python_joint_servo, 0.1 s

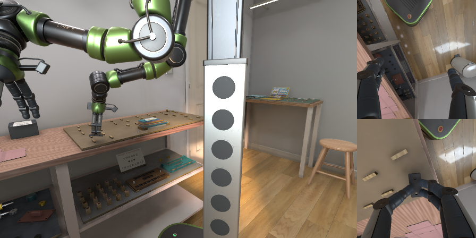R joints -38 6 72 -38 -71 -77, 468 14 61, 10 17 -98, -64 76 6, 9, tips 0 -14 146, 12 13 147, -12 12 147. L joints 22 -12 116 -42 -110 -89, 321 392 213, 0 0 -100, -58 82 0, 126, tips 0 75 145, 12 -74 147, -12 -74 147. Torso joints 839. Base. Camera -172 647 295, 33 -92 -22, -94 -34 -3
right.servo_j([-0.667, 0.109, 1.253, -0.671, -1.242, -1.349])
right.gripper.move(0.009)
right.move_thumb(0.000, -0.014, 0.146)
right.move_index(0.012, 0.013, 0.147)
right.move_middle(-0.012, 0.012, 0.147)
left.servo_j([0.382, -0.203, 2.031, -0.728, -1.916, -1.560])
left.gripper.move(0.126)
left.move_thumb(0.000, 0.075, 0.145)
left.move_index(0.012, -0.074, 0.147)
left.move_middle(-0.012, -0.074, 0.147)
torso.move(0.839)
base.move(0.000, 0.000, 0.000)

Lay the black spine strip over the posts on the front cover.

right.servo_j([-0.657, 0.097, 1.359, -0.640, -1.405, -1.336])
right.gripper.move(0.000)
right.move_thumb(0.000, -0.004, 0.142)
right.move_index(0.012, 0.006, 0.144)
right.move_middle(-0.012, 0.005, 0.144)
